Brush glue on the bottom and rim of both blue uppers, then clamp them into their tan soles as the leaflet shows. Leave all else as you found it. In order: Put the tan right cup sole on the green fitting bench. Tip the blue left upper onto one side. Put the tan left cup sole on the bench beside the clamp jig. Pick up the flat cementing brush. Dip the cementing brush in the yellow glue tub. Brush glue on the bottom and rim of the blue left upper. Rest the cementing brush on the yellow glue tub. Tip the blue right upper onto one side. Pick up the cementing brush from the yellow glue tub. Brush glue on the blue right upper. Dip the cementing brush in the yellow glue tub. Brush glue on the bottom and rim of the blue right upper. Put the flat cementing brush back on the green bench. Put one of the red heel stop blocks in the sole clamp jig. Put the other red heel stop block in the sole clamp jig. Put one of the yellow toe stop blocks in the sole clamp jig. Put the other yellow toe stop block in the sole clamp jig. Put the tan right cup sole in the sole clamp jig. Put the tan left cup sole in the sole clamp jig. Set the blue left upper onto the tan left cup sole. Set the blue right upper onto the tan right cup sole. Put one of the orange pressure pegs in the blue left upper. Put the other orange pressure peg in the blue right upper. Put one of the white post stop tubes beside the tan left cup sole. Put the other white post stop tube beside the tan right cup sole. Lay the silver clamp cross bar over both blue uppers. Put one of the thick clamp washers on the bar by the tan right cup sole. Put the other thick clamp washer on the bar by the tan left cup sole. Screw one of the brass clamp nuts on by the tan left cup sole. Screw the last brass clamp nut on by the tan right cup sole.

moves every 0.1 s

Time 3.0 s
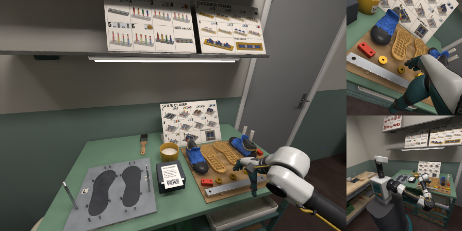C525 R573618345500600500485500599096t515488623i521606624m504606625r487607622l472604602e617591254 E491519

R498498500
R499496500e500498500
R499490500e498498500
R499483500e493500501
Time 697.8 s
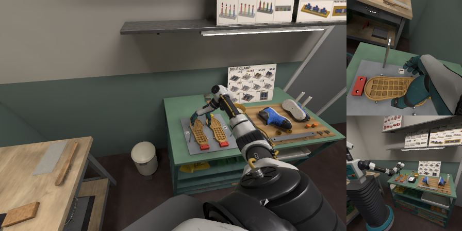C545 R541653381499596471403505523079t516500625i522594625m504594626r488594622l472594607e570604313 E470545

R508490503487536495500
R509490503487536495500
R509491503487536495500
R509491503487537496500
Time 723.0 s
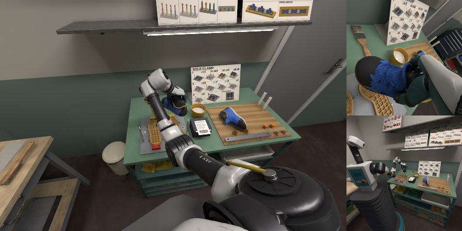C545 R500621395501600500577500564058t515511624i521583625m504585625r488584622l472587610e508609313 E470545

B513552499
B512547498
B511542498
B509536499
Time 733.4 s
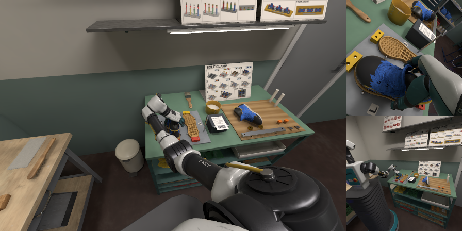C545 R498659390494600503599505516089t515495624i521599625m504599625r487599621l472599605e503613308 E470545

R500467498
R500462498
R500466499
R500479499
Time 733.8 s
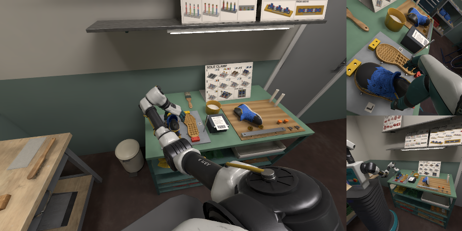C545 R498646390494600504599505516089t515495624i521599625m504599625r487599621l472599605e502612309 E470545

hold
hold
hold
hold
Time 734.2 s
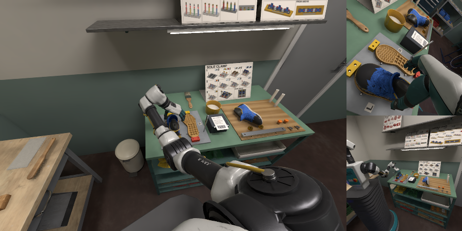C545 R498645390494600503599505516089t515495624i521599625m504599625r487599621l472599605e502611309 E470545

hold
R500499498
hold
hold
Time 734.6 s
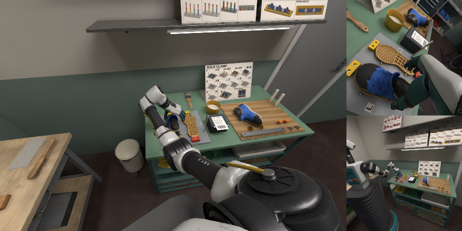C545 R498645390494600503599505516089t515495624i521599625m504599625r487599621l472599605e502611309 E470545

hold
R501495499497495500500
R502493500495489501500
R504490501492482502500
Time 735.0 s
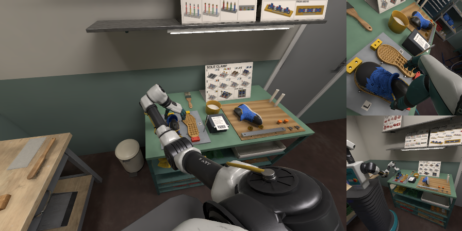C545 R499644390493600498596507526089t515495624i521599625m504599625r487599621l472599605e503611310 E470545

R504489502490476503500
R505487504489469504500
R505488506489464505500
R503491507491461505500
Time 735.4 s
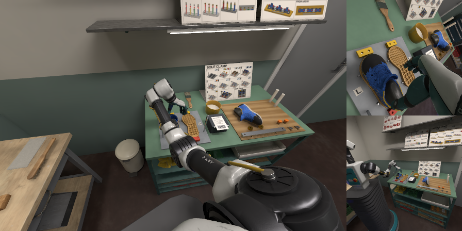C545 R501640392493597478574520564089t515495624i521599625m504599625r487599621l472599605e508611312 E470545

R500492508492460504500
R498493506494460504500
R496492504495460504500
R495493501496459503500
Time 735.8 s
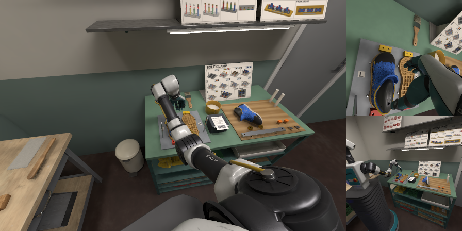C545 R500637394504595468526530592089t515495624i521599625m504599625r487599621l472599605e513611314 E470545

R494492499497459502500
R495493498498460501500
R496493497498460500500
R498495498499460499500
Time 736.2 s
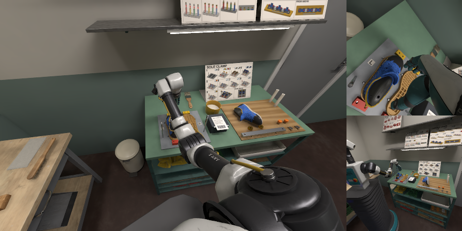C545 R499635394521594472471533590089t515495624i521599625m504599625r487599621l472599605e516611315 E470545

R500496499501461499500
R501498499502465499500
R502498500502470499500
R502498500502478500500
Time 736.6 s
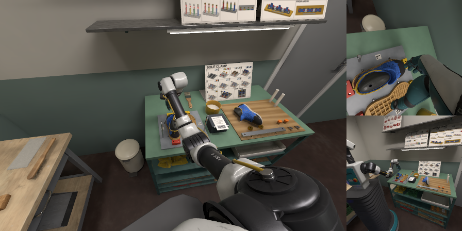C545 R500635395533594487433532567089t515495624i521599625m504599625r487599621l472599605e520611316 E470545

R501499500501485500500
hold
R500498499500498500500
hold
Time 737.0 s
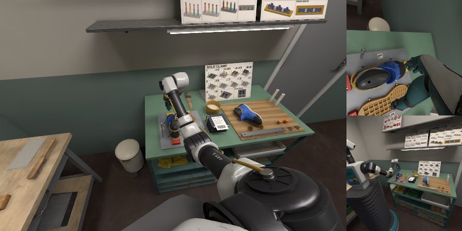C545 R500635395533594491427532560089t515495624i521599625m504599625r487599621l472599605e521611317 E470545

hold
B500499500
B499497501
B497493501
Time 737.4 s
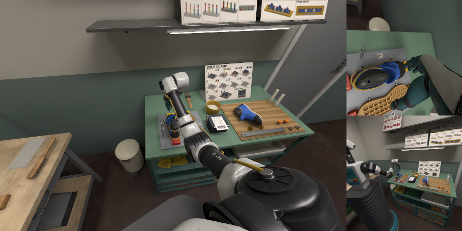C545 R501635395533594491427532561089t515495624i521599625m504599625r487599621l472599605e522611317 E470545

B496489502
B495486503
B494482503
B492479504
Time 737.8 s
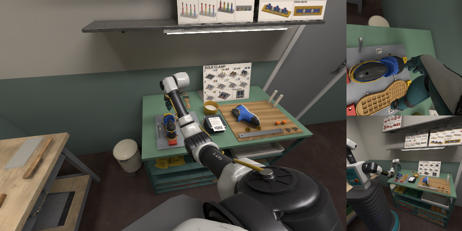C545 R501635395533594491427532561089t515495624i521599625m504599625r487599621l472599605e521611317 E470545

B491476505
B490473505
B489469505
B488466506
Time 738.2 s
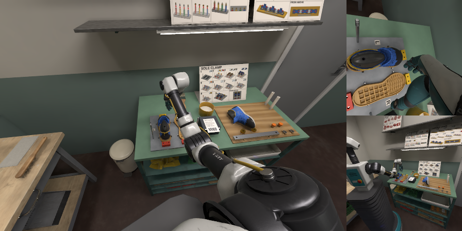C545 R501635395533594491427532561089t515495624i521599625m504599625r487599621l472599605e521611316 E470545

B487464507
B486462507
B486460507
B485458507
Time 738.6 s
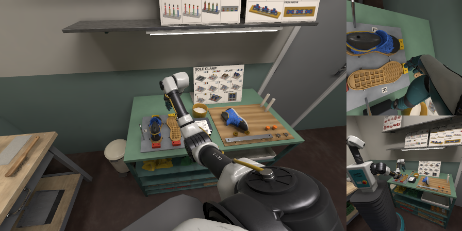C545 R501635395533594491427532561089t515495624i521599625m504599625r487599621l472599605e520611316 E470545

B485456508
B485456508
B484455509
B483454509
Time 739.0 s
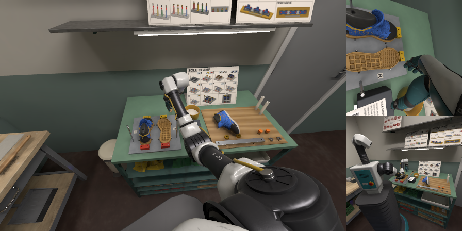C545 R501635395533594491427532561089t515495624i521599625m504599625r487599621l472599605e519611316 E470545

B483453509
B483453508
B484454508
B484454508
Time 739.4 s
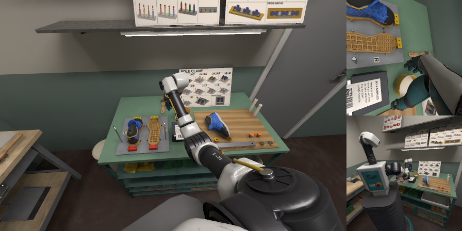C545 R500635395533594491427532561089t515495624i521599625m504599625r487599621l472599605e519611316 E470545

B484455508
B484455508
B485457508
B485459508
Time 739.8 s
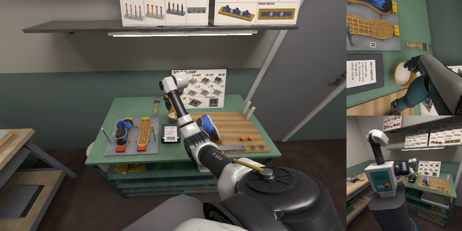C545 R500635395533594491427532561089t515495624i521599625m504599625r487599621l472599605e519611316 E470545

B486462507
B487463507
B488466506
B489468506
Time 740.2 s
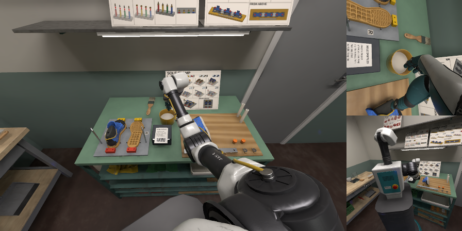C545 R500635395533594491427532561089t515495624i521599625m504599625r487599621l472599605e519611316 E470545

B490471505
B491474505
B492478504
B493481504
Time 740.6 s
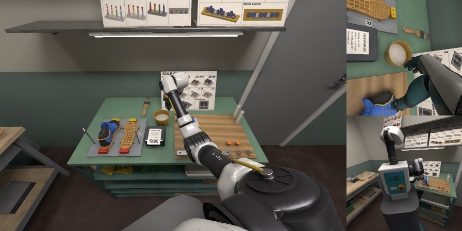C545 R500635395533594491427532561089t515495624i521599625m504599625r487599621l472599605e519611316 E470545

B494484503
B495488502
B497492501
B498495501
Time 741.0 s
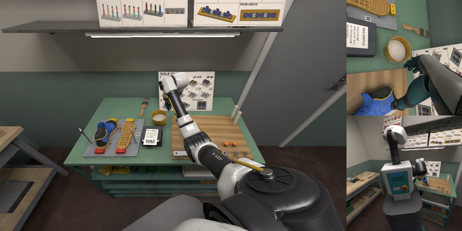C545 R500635395533594491427532561089t515495624i521599625m504599625r487599621l472599605e520611317 E470545

hold
hold
hold
hold
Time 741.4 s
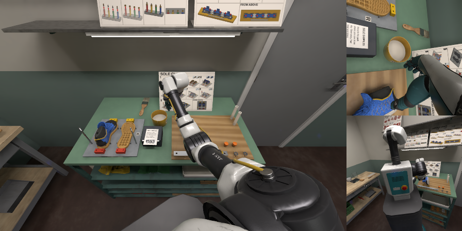C545 R500635395533594491427532561089t515495624i521599625m504599625r487599621l472599605e521611317 E470545

hold
R501503496499496497500t500511500i500490500m500490500r500490500l500495502
R501508493497492493500t500513500i500487500m500488500r500487500l500493503
R501514489495488489500t500508500i500493500m500493500r500494500
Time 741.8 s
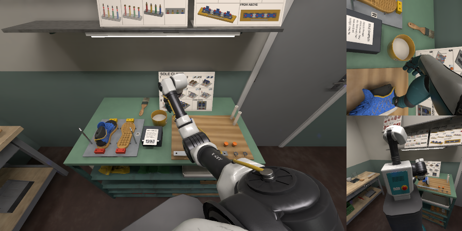C545 R501638394540591491425538554068t515505624i521588625m504589625r487588621l472594607e520611316 E470545

R502518487494484486500t500508500i500496500m500498500r500496500l500493502
R504524483493479483500t500502500i500498500m500497500
R505528480491476480500t501510500i500494500m500497500
R506530479490475479500t500499500i500499500m500497500
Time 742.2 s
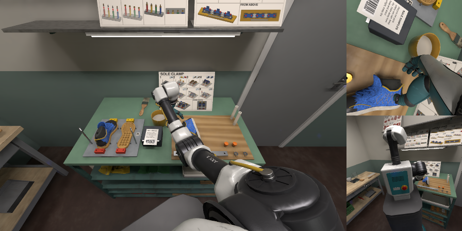C545 R504648387564577497426562525058t515512624i521584625m504586625r487587621l472588609e514613313 E470545

R505529480491475480500
R505526482492477482500
R504521485493482485500
R503515489495487489500
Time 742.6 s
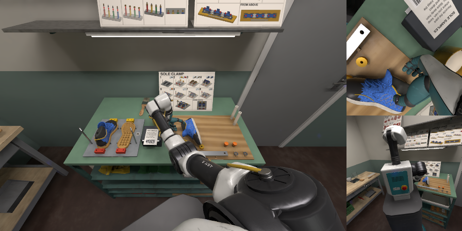C545 R507659382579560510440580496062t515508624i521585625m504586625r487587621l472588609e508615308 E470545

R502510492496491492500
R501504495498495496500
hold
hold
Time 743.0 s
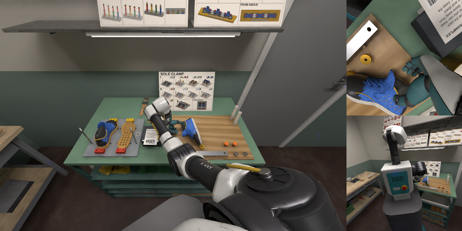C545 R508661380581556514445583490062t515508624i521585625m504586625r487587621l472588609e506616306 E470545

R506505500501501497500
R512510501501501495500
R515511502501501495500
R516507502501501497500
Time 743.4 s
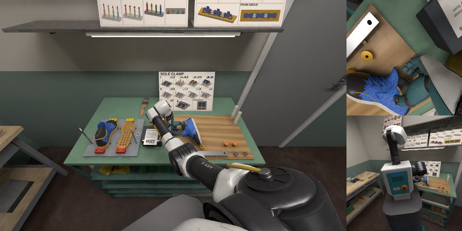C545 R513664382585551513449586492062t515508624i521585625m504586625r487587621l472588609e507616307 E470545

R515503501
R513500500500500499500
R510497500
R509495500
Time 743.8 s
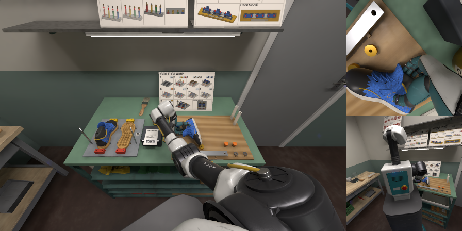C545 R518665382585550513450586492063t515508624i521586625m504586625r487587621l472588609e510617307 E470545

R508493500
R507491500
R506490500
R505490500
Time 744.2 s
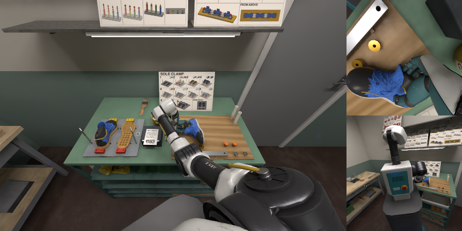C545 R520662383585550513450586492063t515508624i521586625m504586625r487587621l472588609e512618307 E470545

R504493499
hold
hold
hold
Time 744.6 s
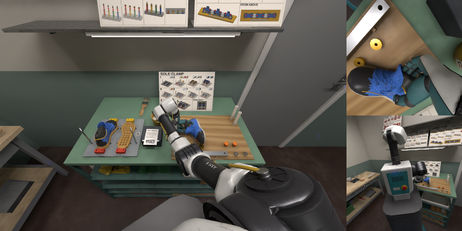C545 R521661383585550513450586492063t515508624i521586625m504586625r487587621l472588609e513618307 E470545

R496503498
R494508498m500498500
R498509498
R505507499m500499500
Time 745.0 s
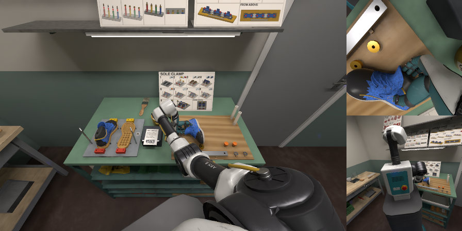C545 R520665383586550513451587492062t515508624i521586625m504585625r487587621l472588609e512618307 E470545

R510504500
R513501501m500501500
R514498501
R514498501
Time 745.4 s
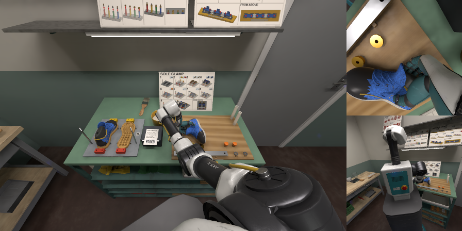C545 R526666384585550513450586492063t515508624i521587625m504585625r487587621l472588609e516618308 E470545

R509498500
Ri501498500
hold
Rm500501500
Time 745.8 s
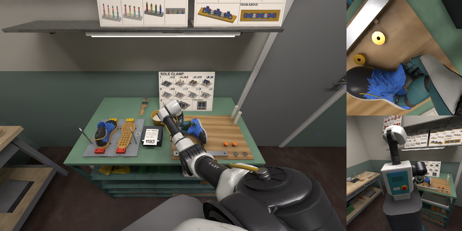C545 R527666384585550513450586492063t515508624i521586625m504585625r487587621l472588609e517619308 E470545

hold
Rt500505500i500499500m500495500r500495500l500494500
hold
Rt500505500m500495500r500495500l500494500
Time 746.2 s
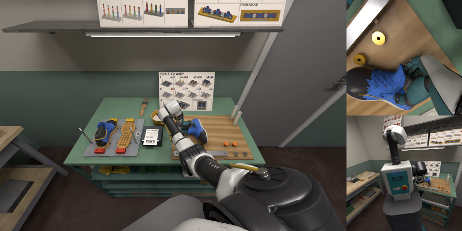C545 R527666384585550513450586492057t515512624i521586625m504582625r487583621l472582609e517619307 E470545

Rt500504500m500502500r500501500l500494500
Ri500497500m500499500r500499500l500498500
Rt501509499i500494500m500497499
Rt500507499i500495500m500497499
